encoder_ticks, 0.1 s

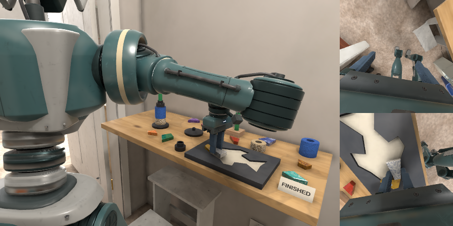R joints 105 122 -116 130 -104 86 -34, 206 -465 40, 0 0 -100, -70 71 0, 26. L joints 108 61 -98 130 -78 91 -109, 340 220 172, 0 0 -100, 4 -100 0, 110. Torso joints 408. Base. Camera -443 -354 357, 96 8 -28, 9 -100 1
3245,3435,732,3532,859,3024,1665,26,3282,2741,931,3523,1159,3081,803,110,408,0,0,2048

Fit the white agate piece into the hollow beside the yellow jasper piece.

3243,3432,723,3527,856,3015,1662,19,3282,2741,931,3524,1159,3080,803,110,408,0,0,2048
